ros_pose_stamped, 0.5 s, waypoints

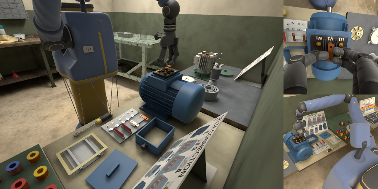R 678 179 283, -2 10 -99, -13 99 10, 9, tips 0 -17 159, 15 14 160, -15 14 160. Camera 1155 -418 534, -65 57 -51, 65 76 2
pose: {position: {x: 0.6777, y: 0.1794, z: 0.2830}, orientation: {x: 0.064, y: -0.997, z: -0.050, w: 0.006}}
gripper: {position: 0.0086}
thumb: {thumb_x: 0.0000, thumb_y: -0.0170, thumb_z: 0.1590}
index: {index_x: 0.0152, index_y: 0.0142, index_z: 0.1600}
middle: {middle_x: -0.0152, middle_y: 0.0142, middle_z: 0.1598}

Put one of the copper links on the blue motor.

pose: {position: {x: 0.6778, y: 0.1805, z: 0.2777}, orientation: {x: 0.060, y: -0.997, z: -0.051, w: 0.006}}
gripper: {position: 0.0000}
thumb: {thumb_x: 0.0000, thumb_y: -0.0110, thumb_z: 0.1560}
index: {index_x: 0.0152, index_y: 0.0102, index_z: 0.1581}
middle: {middle_x: -0.0152, middle_y: 0.0103, middle_z: 0.1579}
